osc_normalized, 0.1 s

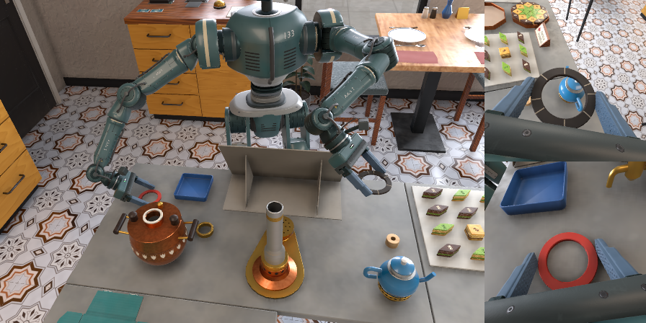R 304 -488 15, 6 80 -60, 100 -7 0, 83. L 652 195 330, 52 61 -60, 76 -65 0, 85. Base. Camera 1352 -163 1024, -76 2 -64, 8 100 -5

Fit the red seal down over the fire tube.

[0.000, 0.000, 0.000, 0.000, 0.000, 0.000, -0.45, 0.000, 0.000, 0.000, 0.000, 0.000, 0.000, -0.26, 0.000, 0.000, 0.000]
